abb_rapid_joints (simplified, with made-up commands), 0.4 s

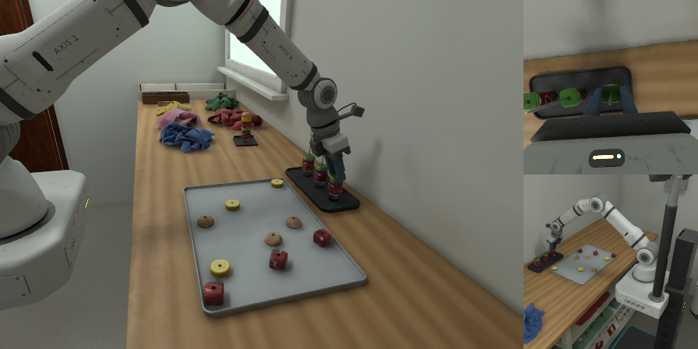R joints -5 47 82 -6 29 -169, 773 48 85, 37 -2 -93, -2 -100 1, 32. Torso joints 543. Base. Camera 334 -575 412, 31 85 -42, 94 -33 4
MoveAbsJ [-4.8,47.5,81.5,-6.2,29.3,-169.1], v10, fine, tool0;
g_MoveTo 32.1;
Set_torso [543.3];
Set_base [0.0,0.0,0.0];

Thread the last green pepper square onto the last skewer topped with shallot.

MoveAbsJ [-4.8,47.6,81.4,-6.2,29.3,-169.1], v10, fine, tool0;
g_MoveTo 48.1;
